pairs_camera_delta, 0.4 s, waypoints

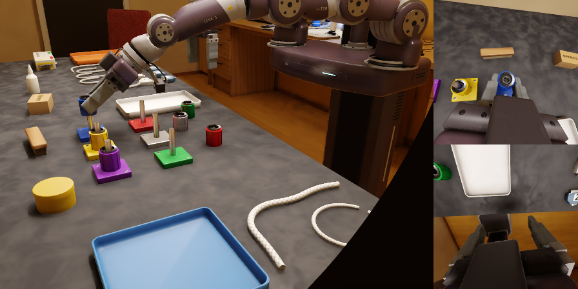R -44 -243 1084, 1 91 41, -57 -34 75, 94. L -277 -91 811, -73 68 10, -26 -41 88, 34. Camera 328, 0 -91 -41

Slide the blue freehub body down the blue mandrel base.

R: position x=+0 y=+0 z=-1 rotation rx=+0.0 ry=+0.0 rz=+0.1 | L: position x=+0 y=+23 z=+9 rotation rx=-0.1 ry=-0.1 rz=+0.2 grip=-34
